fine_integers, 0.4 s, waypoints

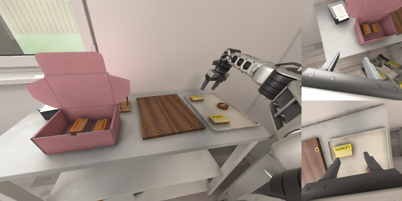R 491 -632 951, 28 1 -96, -26 -96 -8, 69. L 453 354 1112, 36 -35 -87, -70 -72 0, 70. Base. Head -26 32. Camera 121 -39 1227, 76 -37 -53, -44 -90 0
49141,-63202,95083,-30361,4144,-4366,6949,45333,35445,111173,26498,-10734,7053,7000,0,0,0,-4535,5587

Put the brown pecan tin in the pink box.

43551,-68056,91895,-30494,4390,-7150,6949,45321,35436,111180,26501,-10737,7049,7000,-2,7,3,-4532,5582
